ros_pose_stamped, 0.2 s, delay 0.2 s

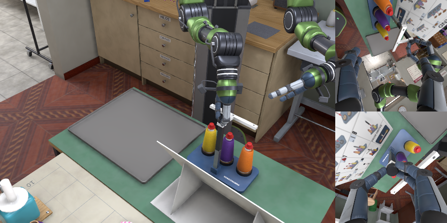R 691 -92 1093, 0 0 -100, -100 -3 0, 17, tips 0 -17 145, 12 17 146, -12 17 146. L 627 90 1140, -7 -78 -62, 70 -48 53, 126, tips 0 75 145, 12 -74 147, -12 -74 147. Base. Camera 1504 -257 1787, -77 -1 -63, -1 100 0
right_pose: {position: {x: 0.6906, y: -0.0921, z: 1.0933}, orientation: {x: -0.719, y: 0.695, z: 0.001, w: 0.000}}
right_gripper: {position: 0.0166}
right_thumb: {thumb_x: 0.0000, thumb_y: -0.0167, thumb_z: 0.1446}
right_index: {index_x: 0.0115, index_y: 0.0168, index_z: 0.1463}
right_middle: {middle_x: -0.0115, middle_y: 0.0171, middle_z: 0.1464}
left_pose: {position: {x: 0.6267, y: 0.0898, z: 1.1397}, orientation: {x: 0.837, y: 0.327, z: -0.196, w: 0.392}}
left_gripper: {position: 0.1261}
left_thumb: {thumb_x: 0.0000, thumb_y: 0.0752, thumb_z: 0.1454}
left_index: {index_x: 0.0115, index_y: -0.0741, index_z: 0.1465}
left_middle: {middle_x: -0.0115, middle_y: -0.0741, middle_z: 0.1465}
base: {forward: 0.0000, left: 0.0000, turn_left: 0.000}

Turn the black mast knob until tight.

right_pose: {position: {x: 0.6894, y: -0.0925, z: 1.0942}, orientation: {x: -0.567, y: 0.824, z: 0.000, w: 0.000}}
right_gripper: {position: 0.0016}
right_thumb: {thumb_x: 0.0000, thumb_y: 0.0113, thumb_z: 0.1291}
right_index: {index_x: 0.0115, index_y: -0.0074, index_z: 0.1356}
right_middle: {middle_x: -0.0115, middle_y: -0.0074, middle_z: 0.1357}
left_pose: {position: {x: 0.6265, y: 0.0897, z: 1.1397}, orientation: {x: 0.837, y: 0.327, z: -0.196, w: 0.391}}
base: {forward: -0.0001, left: -0.0001, turn_left: 0.000}
